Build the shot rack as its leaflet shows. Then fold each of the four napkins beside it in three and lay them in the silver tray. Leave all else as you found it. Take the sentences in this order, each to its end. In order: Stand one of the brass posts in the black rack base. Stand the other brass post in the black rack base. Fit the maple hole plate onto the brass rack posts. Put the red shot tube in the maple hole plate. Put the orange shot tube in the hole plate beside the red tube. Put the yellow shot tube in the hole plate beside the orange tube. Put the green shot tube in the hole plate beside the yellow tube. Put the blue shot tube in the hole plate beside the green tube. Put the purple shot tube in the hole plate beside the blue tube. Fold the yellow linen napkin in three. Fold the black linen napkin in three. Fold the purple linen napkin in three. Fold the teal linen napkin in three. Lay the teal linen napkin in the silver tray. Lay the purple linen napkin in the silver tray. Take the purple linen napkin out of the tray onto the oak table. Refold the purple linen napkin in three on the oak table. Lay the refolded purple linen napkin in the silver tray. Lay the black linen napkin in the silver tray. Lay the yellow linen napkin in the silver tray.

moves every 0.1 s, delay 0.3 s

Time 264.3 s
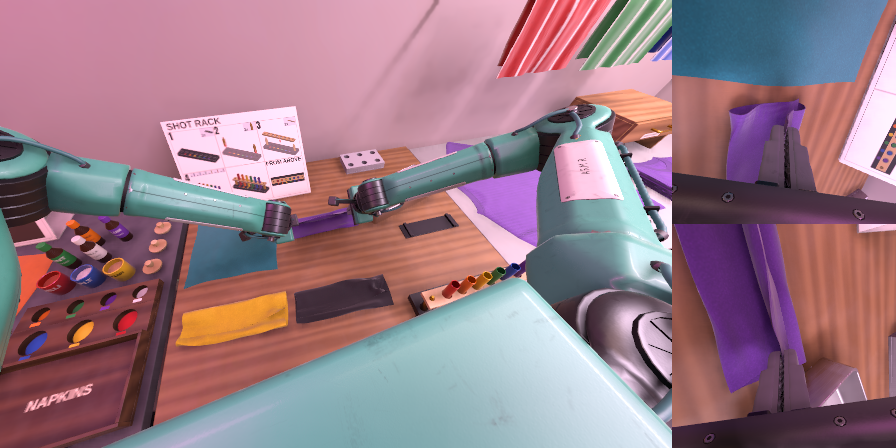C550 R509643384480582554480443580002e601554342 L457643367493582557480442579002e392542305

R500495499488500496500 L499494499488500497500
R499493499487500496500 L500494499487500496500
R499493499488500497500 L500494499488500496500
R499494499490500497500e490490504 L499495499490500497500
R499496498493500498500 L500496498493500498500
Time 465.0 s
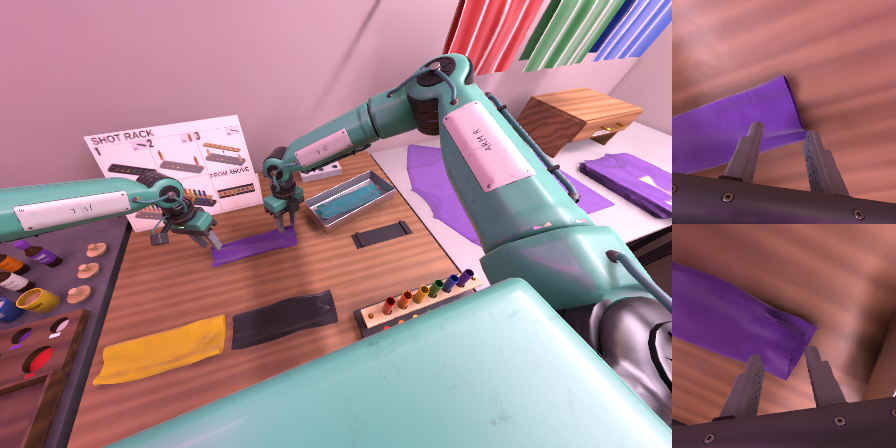C550 R458639365493599489565513574039e542540354 L405640346512599496403512519038e354545275

R503502498502516498500e497499499 L501500497500484502500
R502501498502516498500e500505501 L501501497500484502500e504495504
R502500498501515498500 L501501497500484502500
R503500498501514499500 L501500498500485502500
R502501498501511499500 L501501497500489502500
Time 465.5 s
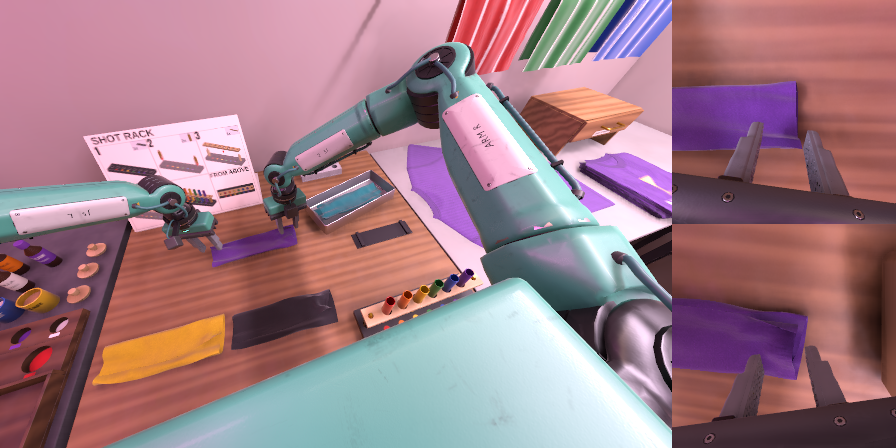C550 R459640364494600495585508551039e541536353 L405641344508600500401508488038e354543274

R501500498501507499500 L501500498500493501500
R501500499501504500500 L501499498500496501500
L500499499
R501499499500500500500
hold
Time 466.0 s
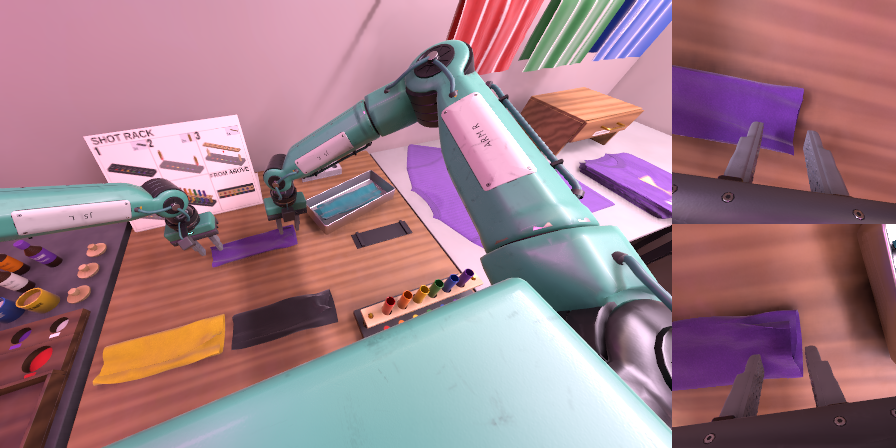C550 R459641363495600498594506533039e540535353 L405642344505600502405505468038e355541275

L501500499
R502502498 L503502499
R502504498 L504504498
R502507498e500511502 L503506498
R501508499e501515503 L501508499
R501509499e502516503 L501509500
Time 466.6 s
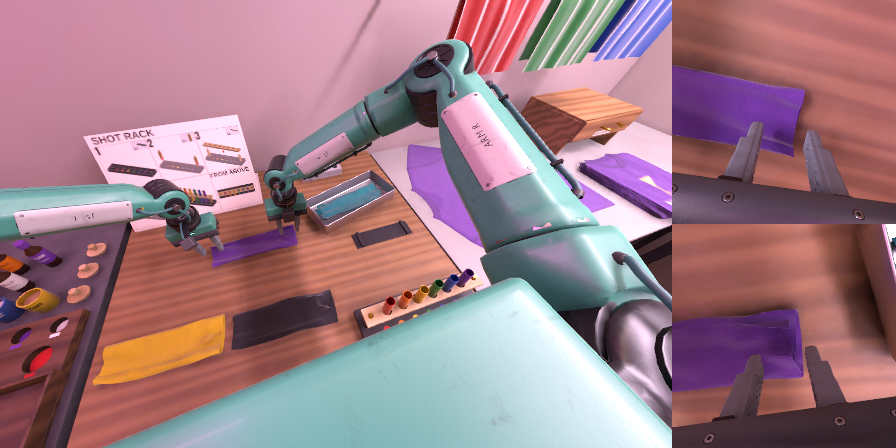C550 R460642363495600498594506533039e540535353 L405643343505600502406505467038e356541276

R501508499e501516503 L501508500
R501507500 L501507499
R501506500 L501505499e499511501
R501505499 L501504499e498514500
R501503499 L500503499e497512498
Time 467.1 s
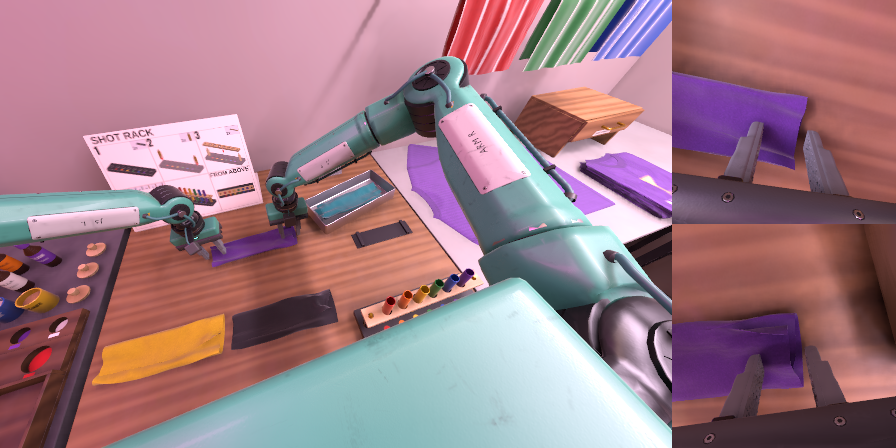C550 R460646363495600498594506533039e541541354 L406647343505600502406505467038e356543277

R501502499 L501503499
R501501499 L501503499
hold
hold
hold
